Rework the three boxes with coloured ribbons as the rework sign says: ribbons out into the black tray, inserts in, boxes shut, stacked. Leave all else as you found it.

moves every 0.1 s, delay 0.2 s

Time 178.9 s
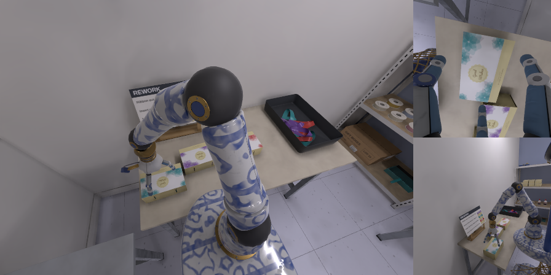C552 R446661325492600497496503600142t500420647i571541647m429541647e506543304

R494497500503466506500
R494497499503469505500
R495497500503475504500
R496498500502483503500
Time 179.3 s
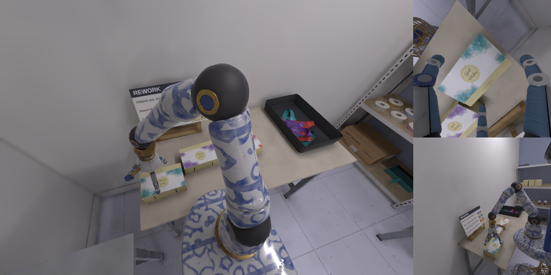C552 R443660325486599495446497584142t500419646i571541647m429541647e509544308

R499499500501491502500
hold
R500500500
hold
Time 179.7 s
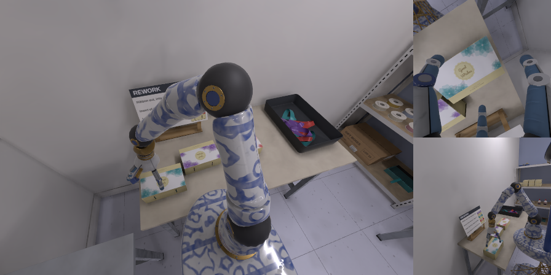C552 R442659325484598494426492566142t500419646i571541647m429541647e511544310

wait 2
Rt500498499i502501499m498500499
Rt500491495i508504495m492504495
Rt500481488i517509489m483509489
Rt500475483i521512484m479512484
Rt500481486i518511486m482511486
